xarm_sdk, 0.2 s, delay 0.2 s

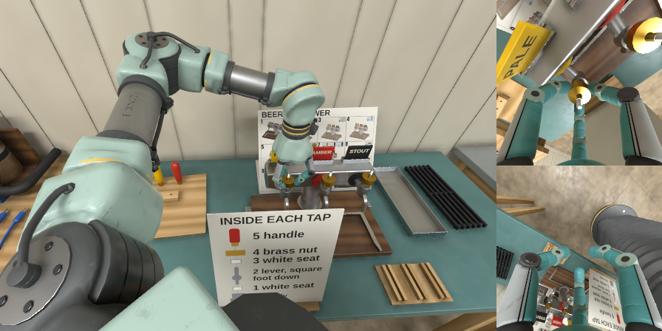R 396 -259 370, 0 0 -100, -79 62 0, 35, tips 0 -25 147, 22 13 147, -22 13 146. L 470 297 220, 0 0 -100, 53 -85 0, 29, tips 0 23 146, 20 -11 146, -19 -11 147. Base. Head 45 42. Camera 85 59 669, 52 53 -67, 71 -71 0
right.set_servo_cartesian([395.9, -259.1, 369.6, -179.9, 0.2, -128.0])
right.set_gripper_position(212)
right.move_thumb(0.0, -25.4, 147.0)
right.move_index(22.3, 12.9, 146.9)
right.move_middle(-22.3, 13.1, 146.5)
left.set_servo_cartesian([469.5, 296.9, 220.3, 179.9, 0.0, 32.1])
left.set_gripper_position(176)
left.move_thumb(0.0, 23.3, 145.8)
left.move_index(19.9, -10.7, 146.5)
left.move_middle(-19.3, -11.0, 146.5)
base.move(0.0, 0.0, 0.0)
head.move(44.9, 41.9)

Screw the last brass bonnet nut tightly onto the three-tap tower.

right.set_servo_cartesian([396.1, -259.0, 369.5, -179.9, 0.2, -128.0])
right.move_thumb(0.0, -25.5, 147.0)
right.move_index(22.3, 13.1, 146.9)
right.move_middle(-22.7, 13.5, 146.7)
left.set_servo_cartesian([469.3, 297.2, 220.9, 180.0, 0.2, -28.8])
left.set_gripper_position(86)
left.move_thumb(0.0, 16.1, 143.0)
left.move_index(11.2, -4.8, 142.5)
left.move_middle(-7.4, -5.8, 141.8)
